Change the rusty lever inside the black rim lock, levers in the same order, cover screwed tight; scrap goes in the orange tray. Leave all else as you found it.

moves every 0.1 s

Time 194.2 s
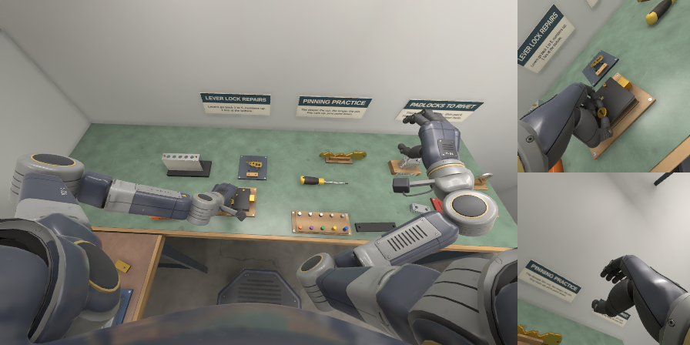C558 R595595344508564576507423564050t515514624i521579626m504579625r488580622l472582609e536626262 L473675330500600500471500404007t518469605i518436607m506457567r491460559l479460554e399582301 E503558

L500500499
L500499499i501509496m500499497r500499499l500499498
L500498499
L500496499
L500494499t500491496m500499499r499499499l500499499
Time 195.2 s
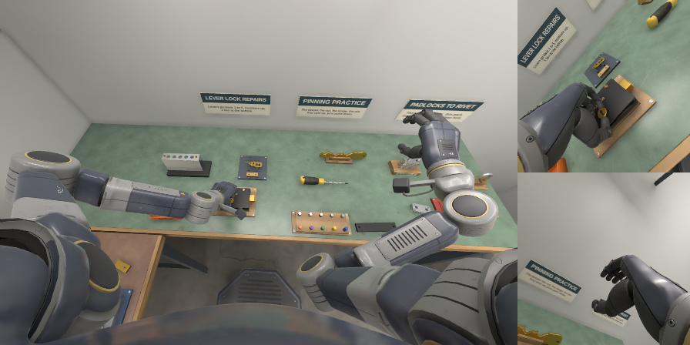C558 R595594344508564576507423564050t515514624i521579626m504579625r488580622l472582609e536626261 L473672329500600500471500404008t517469606i518436608m506455562r490458556l478458551e398580301 E503558

L500498499
hold
hold
L501498499
L501497499
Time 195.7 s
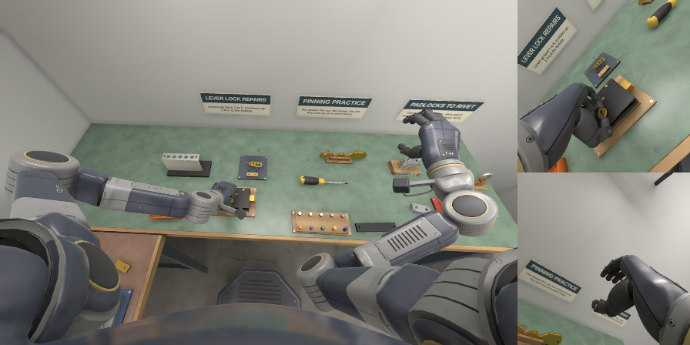C558 R595595344508564576507423564050t515514624i521579626m504579625r488580622l472582609e536626261 L473671329500600500471500404008t517468606i518436608m506455562r490457555l478458551e398580301 E503558

L500495499
L500493499
L500490499
L500488499
L500489499
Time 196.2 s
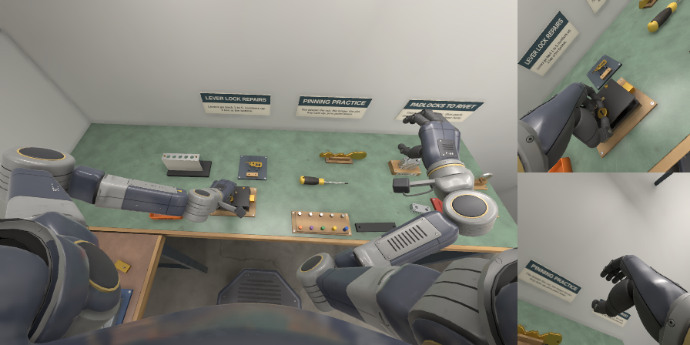C558 R595595344508564576507423564050t515514624i521579626m504579625r488580622l472582609e536626261 L473668329500600500471500404008t517468606i518436608m506455562r490457555l478458551e397577301 E503558

L500492499
hold
hold
hold
L502499499500499500500
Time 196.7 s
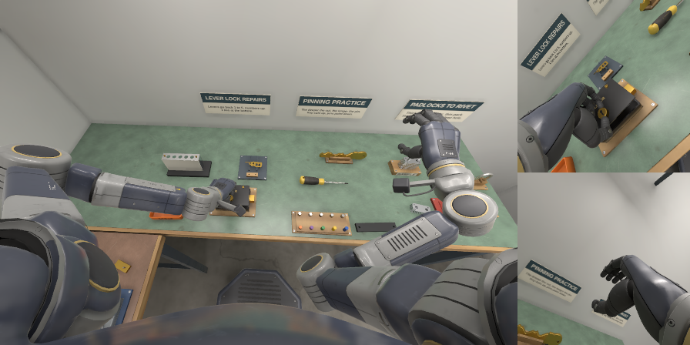C558 R595595344508564576507423564050t515514624i521579626m504579625r488580622l472582609e536626261 L473666329500600500471500404008t517468606i518436608m506455562r490457555l478458551e397576301 E503558

L505499498500497500500
L512498497501492500500e513512507
L519498496501487501500e523522510
L527499496502482502500
L533499496502479503500
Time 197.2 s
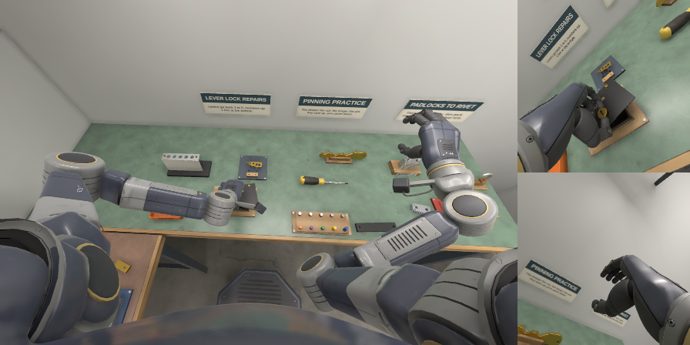C558 R595594344508564576507423564050t515514624i521579626m504579625r488580622l472582609e537626261 L483666328498600502494501400008t517468606i518436608m506455562r490457555l478458551e406586305 E503558

L536499495502476503500
L537499495502475503500e559539503
L537500495502475503500e562531501
L536500495503475503500e563524498
L534499496503476503500e560516497
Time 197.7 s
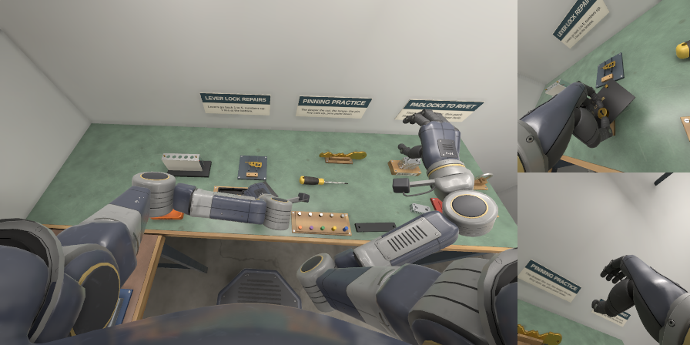C558 R595595344508564576507423564050t515514624i521579626m504579625r488580622l472582609e536627261 L502666327491600502539506408008t517468606i518436608m506455562r490457555l478458551e437606306 E503558

L531499497502479502500e555508497
L525499497502484501500
L517499497502488501500
L508501498501494500500
L503505499500498500500
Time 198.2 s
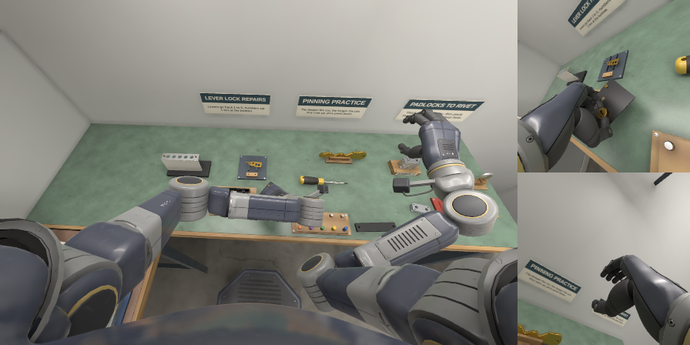C558 R595595344508564576507423564050t515514624i521579626m504579625r488580622l472582609e536627261 L512667326488599502559509420008t517468606i518436608m506455562r490457555l478458551e457608304 E503558

L500512499
L499519499
L499521499
L500519500
L500514499
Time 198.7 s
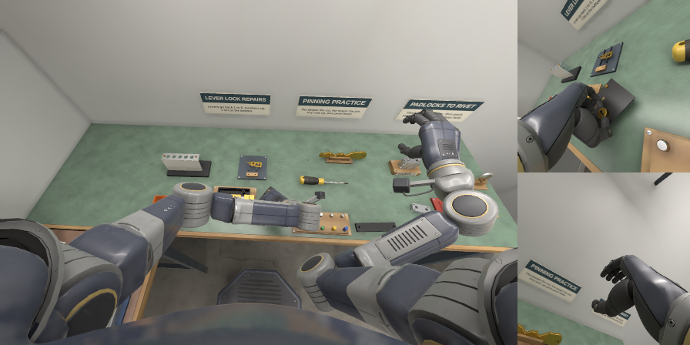C558 R595595344508564576507423564050t515514624i521579626m504579625r488580622l472582609e536627261 L512677326488599502560509420008t517468606i518436608m506455562r490457555l478458551e459610301 E503558

L499508499e502499500
L499506499
L500506500
L500505499
L499504499
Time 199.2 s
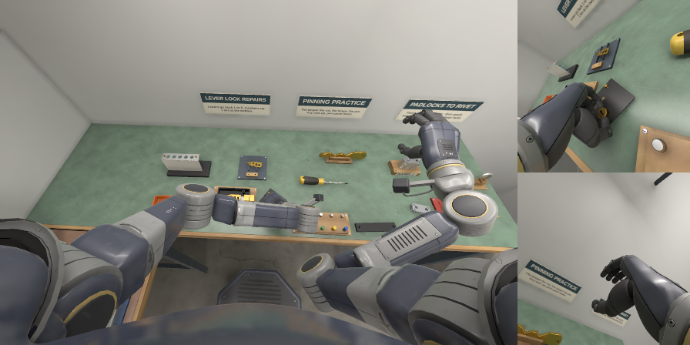C558 R595595344508564576507423564050t515514624i521579626m504579625r488580622l472582609e536627261 L513681326488599502559509420008t517468606i518436608m506455562r490457555l478458551e460611300 E503558

L499502499
L499501499t501493497i501508496
Lt500498499i500503499
Lt500501500i500499500
Lt500502500i500498500
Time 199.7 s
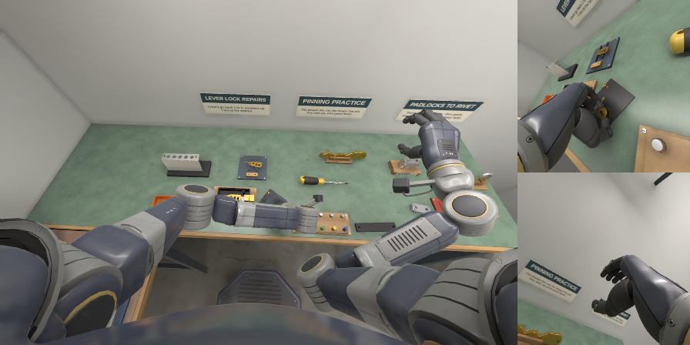C558 R595595344508564576507423564050t515514624i521579626m504579625r488580622l472582609e536627261 L512682326488599502560509420010t517470607i517435608m506455562r490457555l478458551e460611300 E503558

Lt500503501i500497500
Lt500504500i500496500
Lt499506501i499495500m500501505r500502504l500502503
Lm500502507l501503505
Lt500503499m500502507r500502507l500501503
